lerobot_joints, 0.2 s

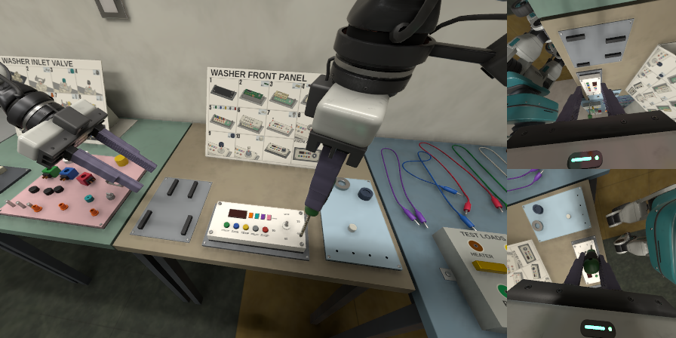R joints 126 31 -96 114 -58 89 20, 344 -89 214, 2 1 -100, -87 49 -1, 32. L joints 106 72 -104 97 -42 78 -76, 424 246 149, -7 -70 -71, 100 -10 0, 46. Torso joints 277. Base. Camera 151 3 449, 71 3 -70, 4 -100 0
{"right_j1.pos": 126.0, "right_j2.pos": 31.3, "right_j3.pos": -96.0, "right_j4.pos": 113.7, "right_j5.pos": -57.8, "right_j6.pos": 89.1, "right_j7.pos": 19.8, "right_grip.pos": 25, "left_j1.pos": 105.8, "left_j2.pos": 72.3, "left_j3.pos": -104.0, "left_j4.pos": 96.7, "left_j5.pos": -41.7, "left_j6.pos": 77.6, "left_j7.pos": -76.4, "left_grip.pos": 36, "t1.pos": 277.3, "forward.pos": 0.0, "left.pos": 0.0, "turn_left.pos": 0.0}

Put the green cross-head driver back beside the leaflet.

{"right_j1.pos": 124.9, "right_j2.pos": 33.5, "right_j3.pos": -93.6, "right_j4.pos": 113.3, "right_j5.pos": -59.3, "right_j6.pos": 86.6, "right_j7.pos": 15.4, "right_grip.pos": 0, "left_j1.pos": 105.8, "left_j2.pos": 72.3, "left_j3.pos": -104.0, "left_j4.pos": 96.8, "left_j5.pos": -41.7, "left_j6.pos": 77.6, "left_j7.pos": -76.3, "left_grip.pos": 36, "t1.pos": 277.3, "forward.pos": 0.0, "left.pos": 0.0, "turn_left.pos": 0.0}
